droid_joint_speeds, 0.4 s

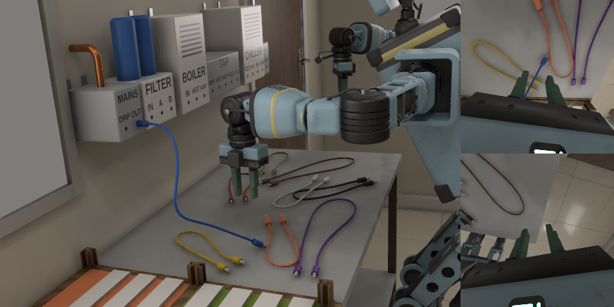R joints 131 76 -91 129 -78 98 -152, 370 -340 230, 0 1 -100, 44 -90 -1, 35. L joints 116 83 -90 103 90 -89 -81, 434 498 150, 0 -1 -100, -98 20 0, 35. Torso joints 409. Base. Camera -46 1656 613, 39 -88 -28, -92 -39 -7

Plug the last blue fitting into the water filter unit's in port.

[0.00, 0.00, 0.00, 0.00, 0.00, 0.00, 0.00, 0.69, -0.35, 0.16, -0.18, 0.38, -0.49, 0.51, -0.69, 0.68, 0.000, 0.000, 0.000, 0.000]
